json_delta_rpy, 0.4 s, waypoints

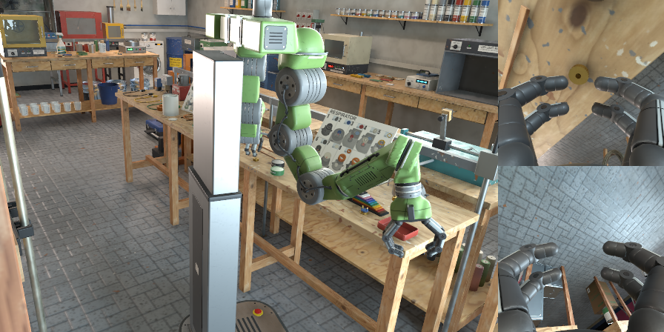R 215 -611 1021, 10 -30 -95, 76 -59 26, 50, tips 18 -33 132, 18 33 132, -18 33 132, -18 -33 132. L 270 575 863, 8 15 -98, -65 -74 -17, 29, tips 18 22 131, 18 -22 130, -18 -22 130, -18 22 131. Base. Camera -502 -1263 1574, 35 86 -37, 93 -36 5

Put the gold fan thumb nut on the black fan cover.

{"right": {"position": {"x": 0.5, "y": 0.8, "z": 0.4}, "grip": 0.40, "index": {"index_x": 0.0, "index_y": 0.7, "index_z": -0.3}, "middle": {"middle_x": 0.0, "middle_y": -0.3, "middle_z": 0.2}, "ring": {"ring_x": 0.0, "ring_y": 0.2, "ring_z": -0.1}}, "left": {"position": {"x": 13.3, "y": 1.3, "z": -45.0}, "rotation": {"roll": -8.8, "pitch": 4.7, "yaw": -0.4}, "grip": 0.21, "thumb": {"thumb_x": 0.0, "thumb_y": -1.0, "thumb_z": 0.0}, "index": {"index_x": 0.0, "index_y": 1.4, "index_z": 0.1}, "middle": {"middle_x": 0.0, "middle_y": 1.4, "middle_z": 0.1}, "ring": {"ring_x": 0.0, "ring_y": -1.3, "ring_z": 0.1}}, "base": {"forward": 0.0, "left": -0.1, "turn_left": 0.0}}
